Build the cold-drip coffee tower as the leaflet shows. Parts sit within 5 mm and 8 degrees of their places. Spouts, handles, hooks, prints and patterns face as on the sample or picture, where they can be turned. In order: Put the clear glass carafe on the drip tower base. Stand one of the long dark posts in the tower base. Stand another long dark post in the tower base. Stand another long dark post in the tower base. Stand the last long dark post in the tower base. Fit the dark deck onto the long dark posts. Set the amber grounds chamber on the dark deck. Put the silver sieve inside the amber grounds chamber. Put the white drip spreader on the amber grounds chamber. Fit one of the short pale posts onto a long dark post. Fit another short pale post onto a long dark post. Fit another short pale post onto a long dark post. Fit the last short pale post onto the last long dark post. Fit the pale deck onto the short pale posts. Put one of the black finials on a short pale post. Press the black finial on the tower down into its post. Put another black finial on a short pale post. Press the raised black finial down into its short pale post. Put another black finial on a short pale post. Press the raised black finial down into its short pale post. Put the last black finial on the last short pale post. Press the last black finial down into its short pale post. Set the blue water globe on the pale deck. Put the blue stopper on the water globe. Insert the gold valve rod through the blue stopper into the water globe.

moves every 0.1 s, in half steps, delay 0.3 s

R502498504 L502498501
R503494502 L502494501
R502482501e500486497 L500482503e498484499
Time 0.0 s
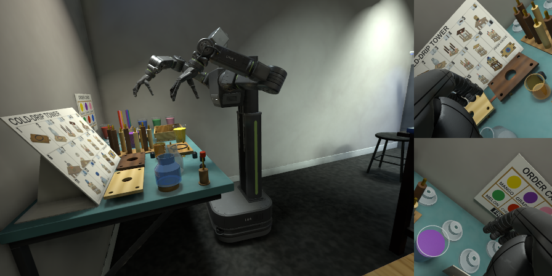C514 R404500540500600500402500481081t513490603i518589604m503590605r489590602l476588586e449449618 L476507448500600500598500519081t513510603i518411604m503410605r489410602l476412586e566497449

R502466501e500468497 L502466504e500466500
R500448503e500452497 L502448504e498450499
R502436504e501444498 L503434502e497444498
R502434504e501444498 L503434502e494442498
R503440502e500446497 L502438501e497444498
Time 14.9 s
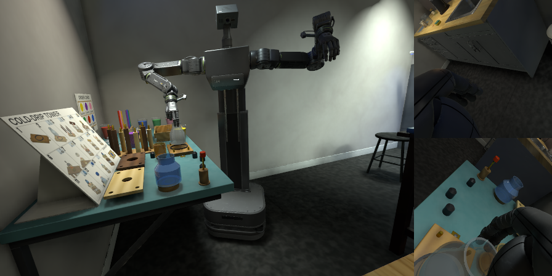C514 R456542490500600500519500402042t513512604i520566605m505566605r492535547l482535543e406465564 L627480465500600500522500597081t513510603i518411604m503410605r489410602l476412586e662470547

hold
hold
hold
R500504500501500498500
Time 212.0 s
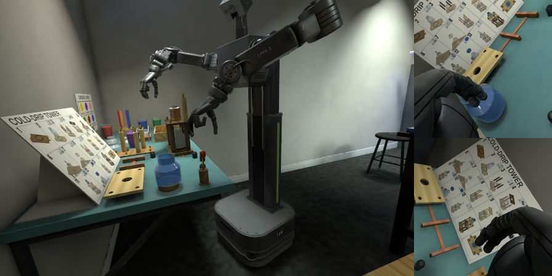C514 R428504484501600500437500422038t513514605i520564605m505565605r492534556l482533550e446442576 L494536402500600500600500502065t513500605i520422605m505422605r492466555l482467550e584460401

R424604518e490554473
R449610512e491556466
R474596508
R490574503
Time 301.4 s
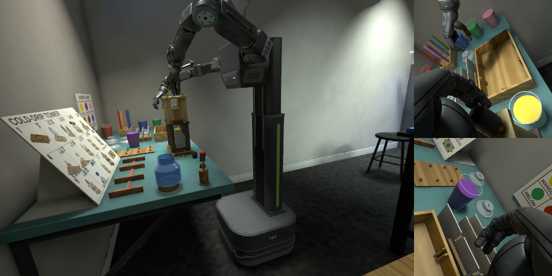C514 R415524583500600499431500428033t513517604i520562605m506562605r492534555l482533550e490460641 L458501510506600495552492415037t512486604i520437605m505436605r492466555l482467550e504433431

Lt501485497i500507499m500508498r500500498l500500498
L503494500496500495500t500501500i500499500m500499500r500499500l500501500
Lm500497501r500500501l500500501
Lt499509502m500495502l500500501
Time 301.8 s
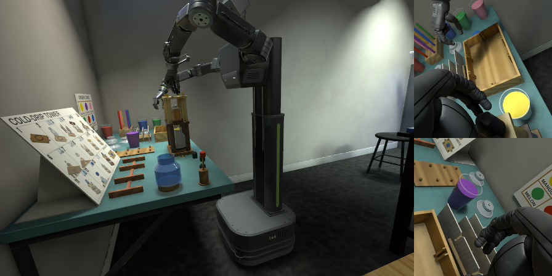C514 R415524584500600499431500428033t513517604i520562605m506562605r492534555l482533550e490460641 L459498511519597487551479416031t513483604i520439605m505438605r492467555l482467550e501432436

Lt499504501m500498501
hold
Lt500496500i500502501m500504500
Lt500493500i500504501m500506500
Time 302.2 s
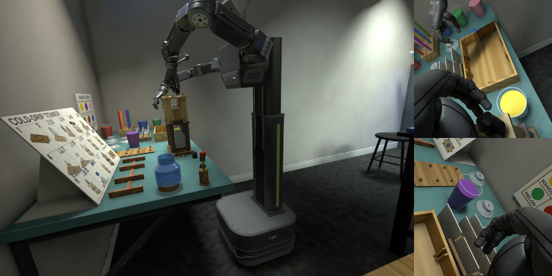C514 R415524583500600499431500428033t513517604i520562605m506562605r492534555l482533550e490460641 L459497511521597485550476417031t513482604i520439605m505438605r492466556l482467550e501432437

Li500505500
Lt500495500i500507500m500506500
Lt500495500i500507500m500506500
Li500506500m500501500
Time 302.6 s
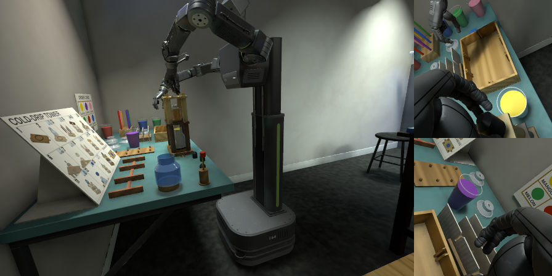C514 R415524584500600499431500428033t513517604i520562605m506562605r492534555l482533550e490460641 L459497511521597485550476417026t512480605i520441606m505441606r492467556l482467550e500432437

Lt500499499i500502499m500502499
Lt501487496i499506498m500507497r500499498l500500499
Lt502477491i498511495m500513494r500500497l501500498
Li498511496m500512495
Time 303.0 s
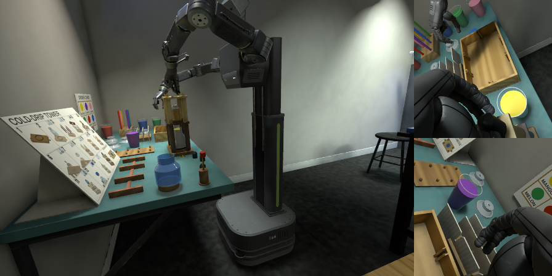C514 R415524584500600499431500428033t513517604i520562605m506562605r492534555l482533550e490460641 L459497511521597485550476417020t512477605i520447606m505444606r492467556l482467550e500432437

Li498511496r500500498l501500498
L504498498504500505500t502478492m499512495r500500498l501500498
L504498498506500509500r500500498
L505498496512500517500t503477491i498511496r500500498l500500498
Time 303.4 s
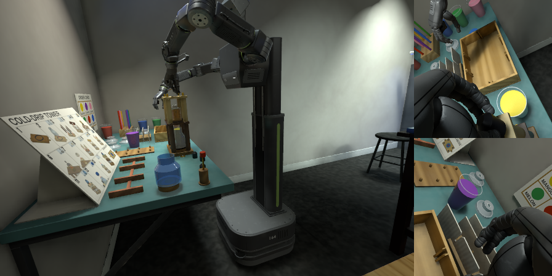C514 R415524583500600499431500428033t513517604i520562605m506562605r492534555l482533550e490460641 L459497511521597485550476417016t513476604i520448605m506445605r492467553l482467548e500432437

L508498496516500522500t503476491i498512496m500513495r500500498l500500498e523492472
L509496494521500528500r500500498e529494464
L509496494523500532500t503475490r500500498l500500498
L509498494526500535500i498513496m499514494r500499498
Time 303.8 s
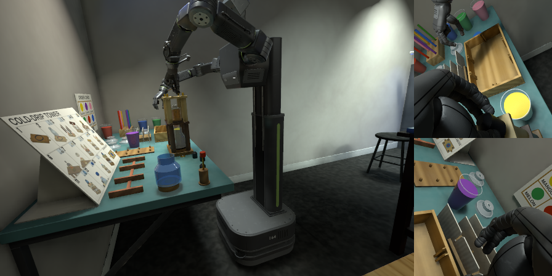C514 R415524584500600499431500428033t513517604i520562605m506562605r492534555l482533550e490460641 L459497511514599490552484416016t513475604i520448605m505445605r492467551l482467546e503432434

L509498494526500535500l500499499
L509498494525500534500t503474489i498513495
L511498496523500530500t503472488i498514495m499515493r500499499
L511498498518502523500l500499499
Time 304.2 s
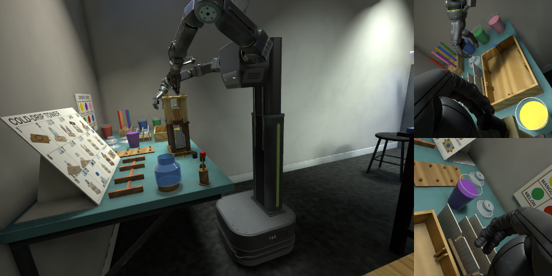C514 R415524584500600499431500428033t513517604i520562605m506562605r492534555l482533550e490459641 L459497511498600502553502415016t513475604i520448605m506446606r492466549l482467544e507431429

L508498499512502517500t503471487i497514494
L506498499507502510500r499499499
hold
L503500500503500502500
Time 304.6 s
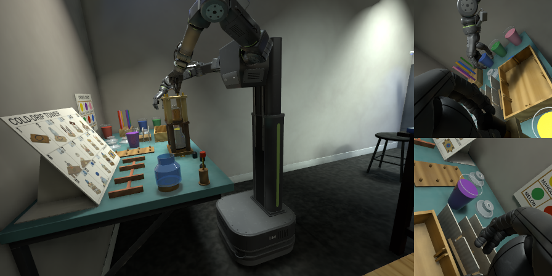C514 R415524583500600499431500428033t513517604i520562605m506562605r492534555l482533550e490459641 L460497510482598513551521416016t513475604i521448605m505446605r492465548l482466543e511432424

hold
hold
hold
L503492500t503473488i498514495r500499500e502488504
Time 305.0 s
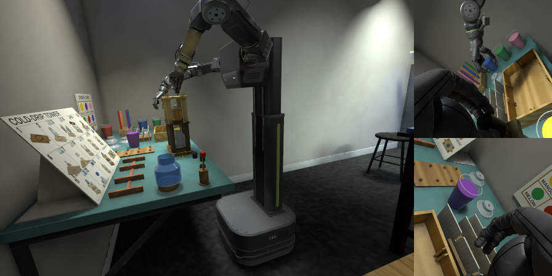C514 R415524583500600499431500428033t513517604i520562605m506562605r492534555l482533550e490459641 L460496511479596516550525417016t513475604i519448605m505446605r491464547l482465543e512435421

L500486500t503475490i499512496m499513494e503480510
L496484502t502478491i499511496
L493486502t502479492i498510496m500511495
L493490502t502480493i498510497
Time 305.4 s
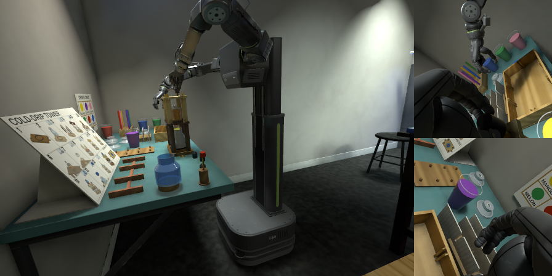C514 R415524583500600499431500428033t513517604i520562605m506562605r492534555l482533550e490459641 L460496511479596516550525417016t513475604i520448605m505446605r491464547l482465543e512435421

Lt501481493i498508497
L500496500t501482494m500511496
hold
Lm500510496
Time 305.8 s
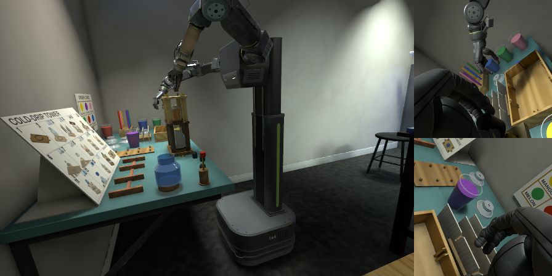C514 R415524584500600499431500428033t513517604i520562605m506562605r492534555l482533550e490460641 L458494511479596516550525417016t513475604i521448605m505445605r491464547l482465543e512432423

hold
Lm500511496
L507502498497500500500i498507498m500510496
L511504496493500500500i498508498
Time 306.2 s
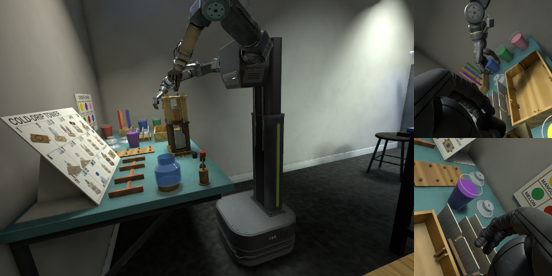C514 R415524583500600499431500428033t513517604i520562605m506562605r492534555l482533550e490460641 L458494511479596516550525417016t513476604i520448605m505445606r491464547l482465543e512431423

L514506495492500501500
L514506495492500501500
L510512497
L507518498t502480493i498509497m499511495
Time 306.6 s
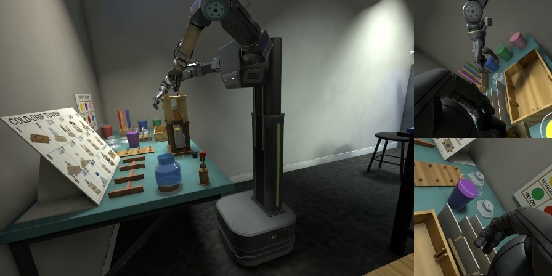C514 R415524583500600499431500428033t513517604i520562605m506562605r492534555l482533550e490460641 L459494511479597514550522416016t513476604i520448605m505445606r491464547l482465543e512431423

L506526499
L504526498t502479492
L504520498
L504518498498500499500t503477492i498511496m500513495
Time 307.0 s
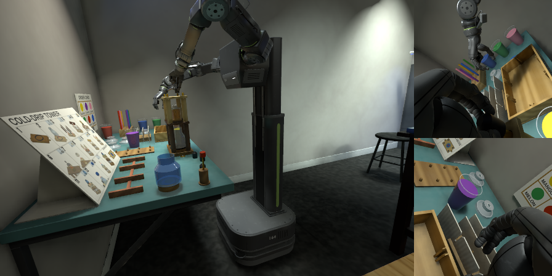C514 R415524584500600499431500428033t513517604i520562605m506562605r492534555l482533550e490460641 L460496511479597511550521416016t513476604i520448605m505446605r491464547l482465543e512432423

L501512498t503476491i498512496m500516494
Lm500517493
Li498511496
hold
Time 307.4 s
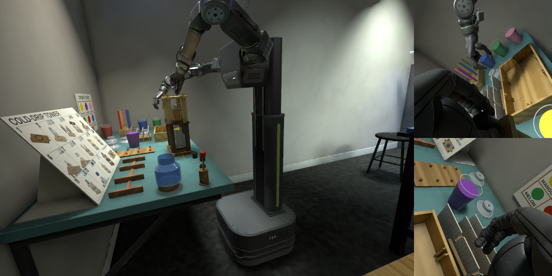C514 R415524584500600499431499428033t513517604i520562605m506562605r492534555l482533550e490460641 L460499511479597511550521416014t512473603i520449605m504444605r491464547l482465543e511434423

hold
L500500497
L500496497
hold
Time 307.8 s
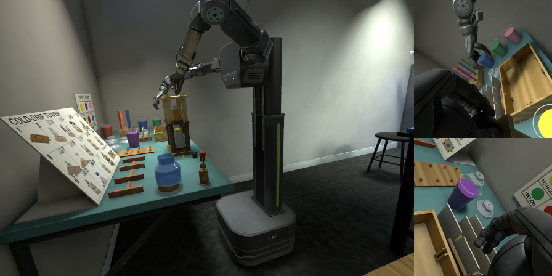C514 R415524584500600499431499428033t513517604i520562605m506562605r492534555l482533550e490460641 L460499511479597511549520416013t512473603i520450605m504444606r491464547l482465543e511434423

hold
hold
Lt502484494i499506497m501513494
Lt501484495m501513495
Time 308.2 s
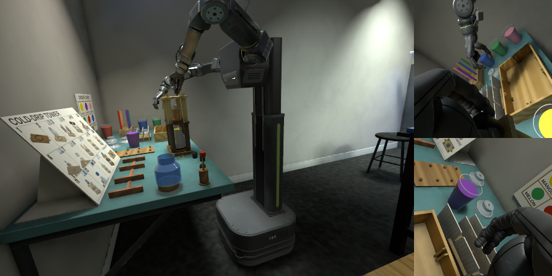C514 R415524583500600499431500428033t513517604i520562605m506562605r492534555l482533550e490460641 L460499511479597511550520415014t512473604i519450605m504444606r491464547l482465543e511434423

Li499506498
Lt501488496i499505498m500510496
Lt500495499i500502500m500503499
Lt500500499i500499500m500499500
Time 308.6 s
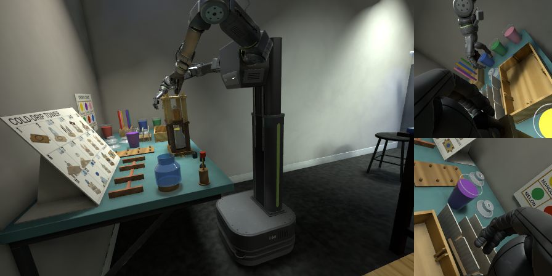C514 R415524583500600499431500428033t513517604i520562605m506562605r492534555l482533550e490460641 L460498511479597511550520416014t513474604i520450604m505445606r491464547l482465543e511433423

Lt500501500m500498500
Lt500501500i500498500m500498500
Lt500502500i500497500m500498500
Lt500505500i500492500m500495500r500501501l500500501
Lt500507500i500491500r500500503l501502502
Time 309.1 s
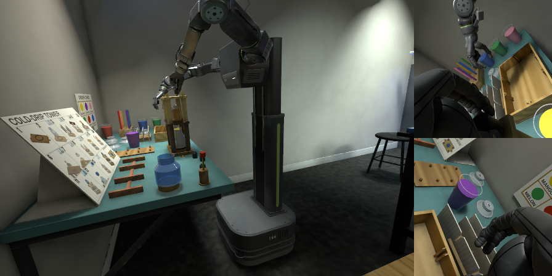C514 R415524583500600499431500428033t513517604i520562605m506562605r492534555l482533550e490460641 L460498511479597511550520416018t513476604i520448605m504443606r491464547l482465543e511434423

Lr500501504l500501504
Lm501499499r500503504l500501503
Lr500502504
L503498500498500496500r500501504l500500503
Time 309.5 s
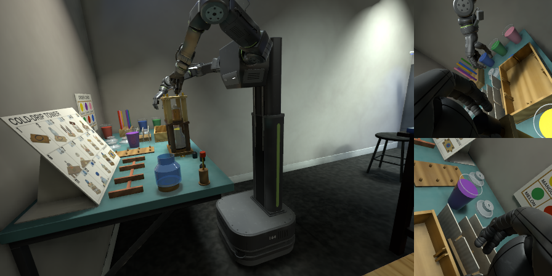C514 R415524583500600499431500428033t513517604i520562605m506562605r492534555l482533550e490460641 L460498511479597511550520416030t512481604i520440605m504438606r491464549l482466544e511434423

L501498498494500491500
L498496499489500484500e491452538
L496496499486500479500r500500501l501500501
L497494500487500480500
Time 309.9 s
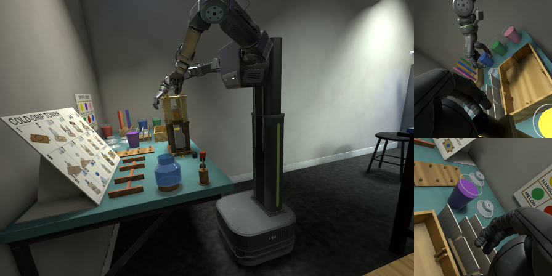C514 R415524583500600499431500428033t513517604i520562605m506562605r492534555l482533550e490460641 L460498510481598510550518415033t512484604i520438605m505438605r491466554l481467548e511432424

L500496500489500484500
L501496498493502490500l500500501
hold
hold
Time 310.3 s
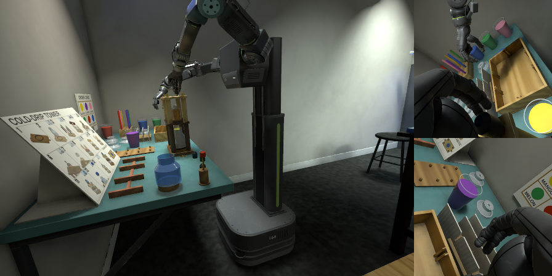C514 R415524584500600499431500428033t513517604i520562605m506562605r492534555l482533550e490459641 L459498510491600503551507414033t512484604i520438605m505438605r492466555l482467549e509427430

hold
hold
hold
Lt500496500i500504500m500504500
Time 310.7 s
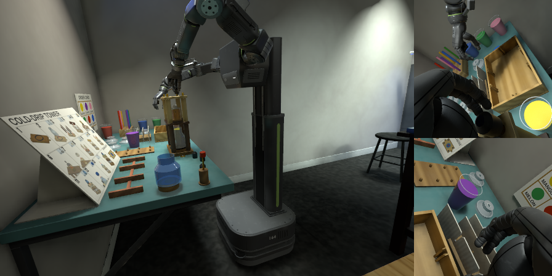C514 R415524583500600499431500428033t513517604i520562605m506562605r492534555l482533550e490459641 L459498510494600501551504414033t512484604i520438605m505438605r492466555l482467550e509427430

hold
Lt500496500i500504500m500504500
Lt500497500i500504500m500504500
Lt500497500i500504500m500504500
Lt500497500i500504500m500504500
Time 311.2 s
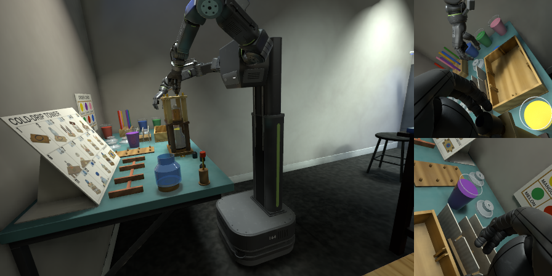C514 R415524584500600499431500428033t513517604i520562605m506562605r492534555l482533550e490459641 L459498510494600501551504414027t513480604i520442605m505441605r492466555l482467550e509427430

Lt500497500i500504500m500499500
Lt500501500i500504500m500499500
Lt500499500i499500500m500501500
Lt501490498i499504499m500506499r500500499l501500499
Lt501485496i499506498m500508498r500500497l501500498
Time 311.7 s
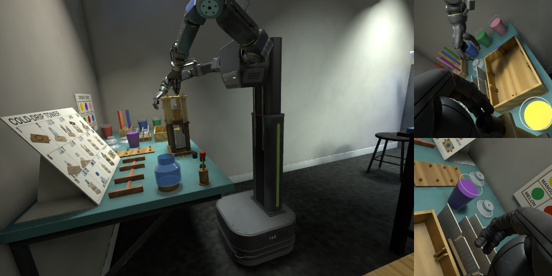C514 R415524584500600499431500428033t513517604i520562605m506562605r492534555l482533550e490459641 L459498510494600501551504414020t513478604i520446605m505443605r492466555l482467550e509427430

Lt501485496i499507498m500508497
L503500500500498497500t501484494i499508497m499509496l500500498
L503498500497498490500t502481493i498509496m499510495r500500498l500500498
L503498502496500485500i499509497m499510496r500500498
L503498502496500479500t502481493i499509497m500512495r500500498l501500498e484512511
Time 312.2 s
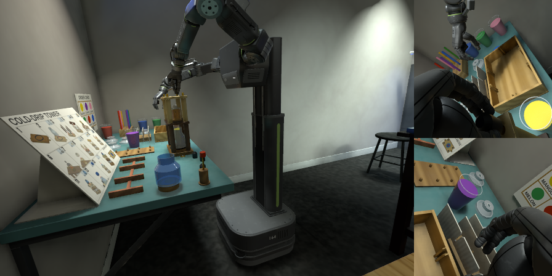C514 R415524583500600499431500428033t513517604i520562605m506562605r492534555l482533550e490459641 L459498510494600501551504414017t513476604i520448605m506445605r492466553l482467548e509427430

L503502502496500482500t501480493r500500498
L504508501
L506514499r500500498l500500498
L504520498t502477492i498510497m499513495
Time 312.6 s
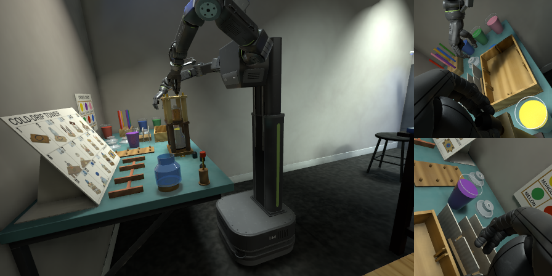C514 R415524583500600499431500428033t513517604i520562605m506562605r492534555l482533550e490459641 L459498510501600499551499414015t513475604i520449604m505445605r492467551l482467546e507429431

L502516497t502475489i497511496m499514494r500499498
L502504497t502472488m499515494l500499499
L502494497
Lt502473488r500499499
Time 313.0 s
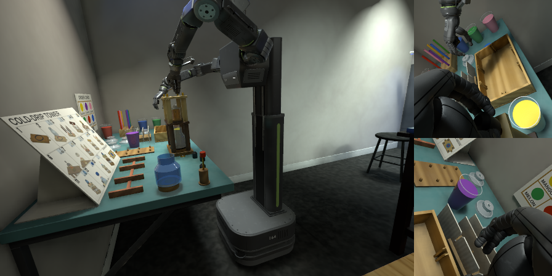C514 R415524584500600499431499428033t513517604i520562605m506562605r492534555l482533550e490460641 L460499511506600498551496414014t513475604i520450604m505446604r492467549l482467544e506429432

Li499510496m500516493l500499499
hold
hold
L503496500r499499499
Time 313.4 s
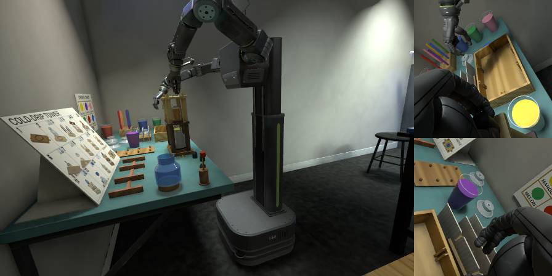C514 R415524584500600499431500428033t513517604i520562605m506562605r492534555l482533550e490460641 L460499511506600498551495414013t513474604i519451604m504445605r492466548l482466543e506429432

hold
L502494501t501475489m502518492
hold
hold
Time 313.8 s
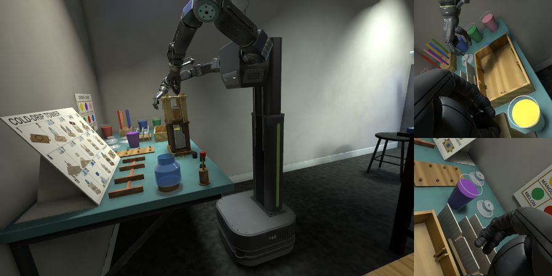C514 R415524583500600499431500428033t513517604i520562605m506562605r492534555l482533550e490460641 L460499511506600498551495414012t513473603i520452604m503445605r492465547l482465543e506429432

hold
Lt502474488i499504499m496522489
Lt502491496i499504499m498505498r500499500
Lt503490496i499506498m498505499
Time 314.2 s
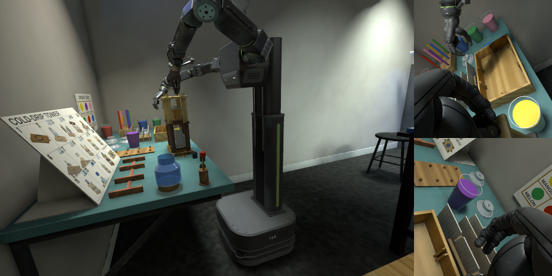C514 R415524584500600499431500428033t513517604i520562605m506562605r492534555l482533550e490460641 L460498511506600498551495414008t512471603i519456602m508444606r491464547l482465542e506429432

Lt500509505i501496502m499494504r500502509l501502508
Lt500505505i501499502m500495503
Lr500502507
L502500497t499499502i500503501
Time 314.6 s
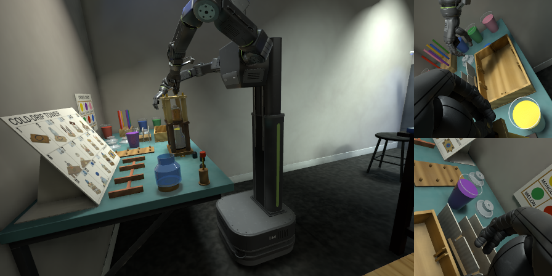C514 R415524584500600499431500428033t513517604i520562605m506562605r492534555l482533550e490460641 L460498511506600498551495414000t512461600i519456603m505454603r491464547l482465543e506429432

L504498498502500501500t499498500i500504500
L506498499502500504500t500492497i499504499m499505499l500500499
L506498499501500506500t501480491i497510496m499511496r500500498l500500498
Lt501487495i498505498m500507498l501500498
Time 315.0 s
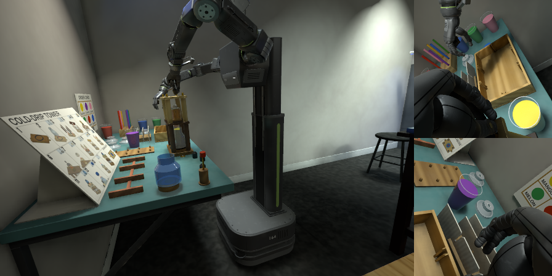C514 R415524583500600499431500428033t513517604i520562605m506562605r492534555l482533550e490460641 L460498511506600498551495414000t514465605i520454605m506450605r491466555l482467550e506429432

Lt502483492i498509496m500509496r500500497l501500498
L504498498t504475486i497515493m499512493l501500498
Lt504475485m499512493r500500498l500500498
Li497513493r500500498
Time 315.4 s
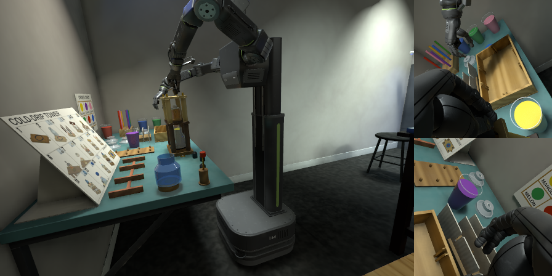C514 R415524584500600499431500428033t513517604i520562605m506562605r492534555l482533550e490460641 L460498511504600498551497414000t512459603i519456606m505453605r491466554l482467549e506428431

Lt504491494i500505497m500504497r500500499
L503500500500500503500t501516502i502486501m499490500r500500502l500500501
L504500501502500504500t501534503i502476501m500481500r500499503
L504498501501500506500t501535503m500477501
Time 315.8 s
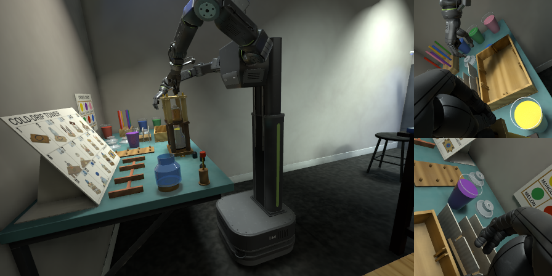C514 R415524583500600499431500428033t513517604i520562605m506562605r492534555l482533550e490460641 L460498511504600498551497414000t512456602i518457605m507453605r492467551l482467546e507428431

L506498499t500526501i501483500r500500503l500500501
L506498499502498504500t500511500m499493500r500500502l500500501
Li500496500l500500501
Ll500500501
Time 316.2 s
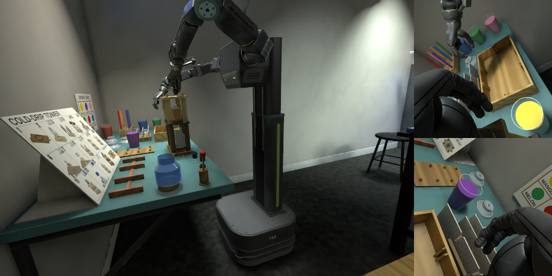C514 R415524584500600499431500428033t513517604i520562605m506562605r492534555l482533550e490460641 L460498511502600499552498414039t513486605i520435606m506433605r492466554l482467548e507427432

Ll500500501
hold
Ll501500501
hold
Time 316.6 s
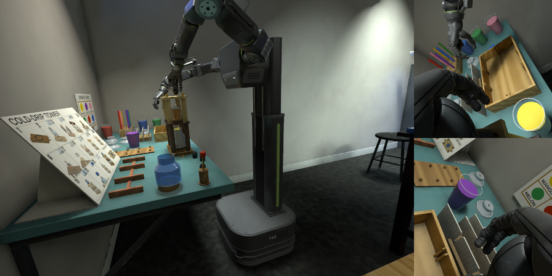C514 R415524583500600499431500428033t513517604i520562605m506562605r492534555l482533550e490460641 L460498511500600500552500415050t513493605i520430606m505430605r492466556l482467549e507427431

hold
hold
L504500498
L504502498
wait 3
L499500494504500498500t500498500i500502500m500503500
L497500490508500493500t500497500i499501500m500502500
L491500486515500486500t501487499i499506499m500506499r500500498l500500499
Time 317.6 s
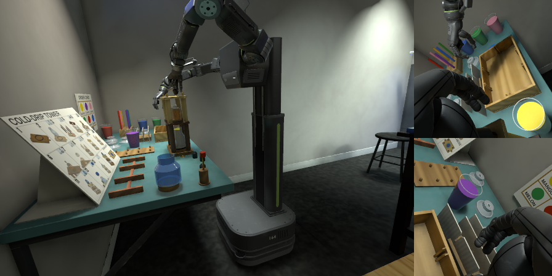C514 R415524583500600499431500428033t513517604i520562605m506562605r492534555l482533550e490460641 L461498511500600500552500415050t513493605i520430606m505430605r492466556l482467550e507427431

L487500480522500481500t500499500i500500499m500501500r500501500l500500501
L484502478524500478500t500489498i500506499m500506499r500500499l500500499
L484502478527500478500t499504500i500499500m500498500r500500501l500500501
L489502482522500481500
